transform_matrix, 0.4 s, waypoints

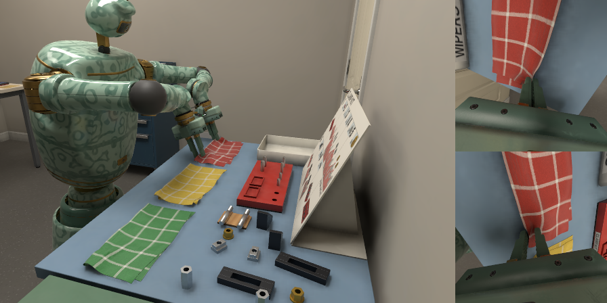R 455 41 21, 37 0 -93, 93 0 37, 16. L 455 228 23, 38 0 -93, -93 0 -38, 2. Base. Camera 844 -935 430, -26 90 -36, 96 28 2
right matrix: -0.004 0.930 0.367 0.455 1.000 0.004 0.000 0.041 -0.002 0.367 -0.930 0.021; gripper: 0.016
left matrix: 0.003 -0.927 0.375 0.455 -1.000 -0.005 -0.003 0.228 0.005 -0.375 -0.927 0.023; gripper: 0.002
base: 0.000 0.000 0.000

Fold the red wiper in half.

right matrix: -0.004 0.935 0.354 0.454 1.000 0.003 0.002 0.041 0.001 0.354 -0.935 0.031; gripper: 0.028
left matrix: -0.005 -0.926 0.378 0.452 -1.000 0.000 -0.014 0.228 0.013 -0.378 -0.926 0.032; gripper: 0.028
base: 0.000 0.001 0.000
